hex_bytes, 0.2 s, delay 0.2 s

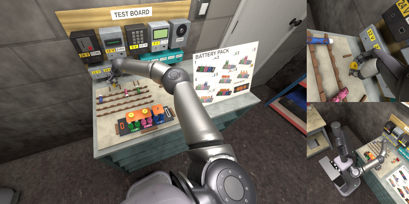R -238 476 508, 0 100 0, -76 0 65, 18, tips 13 23 104, 20 55 105, 5 53 106, -9 35 49. Base. Head -25 52. Camera 1385, 0 79 61, 100 0 0

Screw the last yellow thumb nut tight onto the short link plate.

800800800800800800F6F800800800800800800800800800800800800800800800800800
